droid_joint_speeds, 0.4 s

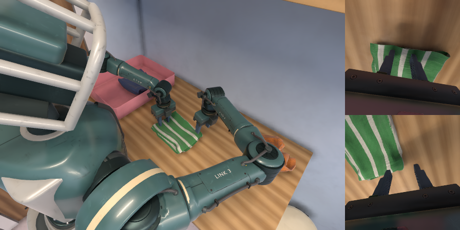R joints 84 25 -93 84 -93 78 -19, 511 -71 830, 3 10 -99, 98 -20 1, 51. L joints 81 32 -100 99 -101 77 149, 442 115 777, 0 0 -100, 98 -18 0, 36. Torso joints 330. Base. Camera 19 -340 1475, 50 47 -72, 70 -72 2

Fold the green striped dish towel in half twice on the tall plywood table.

[0.00, 0.00, 0.00, 0.00, 0.00, 0.00, 0.00, 0.54, 0.04, 0.01, 0.03, 0.02, 0.05, 0.05, 0.00, 0.67, 0.000, 0.000, 0.000, 0.000]
